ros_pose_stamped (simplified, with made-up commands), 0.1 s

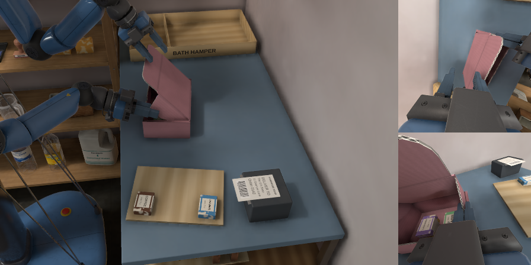R 501 -81 104, 92 -26 -29, -28 -96 -2, 6. L 533 18 255, 55 -16 -82, -81 11 -57, 45. Base. Camera 388 -1003 902, 19 69 -69, 97 -25 2
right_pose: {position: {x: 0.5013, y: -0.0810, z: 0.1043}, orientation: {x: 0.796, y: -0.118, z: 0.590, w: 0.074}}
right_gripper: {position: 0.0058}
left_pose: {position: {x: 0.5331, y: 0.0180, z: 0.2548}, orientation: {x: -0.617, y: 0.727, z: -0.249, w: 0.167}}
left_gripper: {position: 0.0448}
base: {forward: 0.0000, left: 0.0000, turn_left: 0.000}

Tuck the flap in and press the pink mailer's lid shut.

right_pose: {position: {x: 0.5016, y: -0.0810, z: 0.1040}, orientation: {x: 0.795, y: -0.119, z: 0.590, w: 0.074}}
right_gripper: {position: 0.0000}
left_pose: {position: {x: 0.5322, y: 0.0049, z: 0.2477}, orientation: {x: -0.590, y: 0.755, z: -0.227, w: 0.175}}
base: {forward: 0.0001, left: 0.0001, turn_left: 0.000}
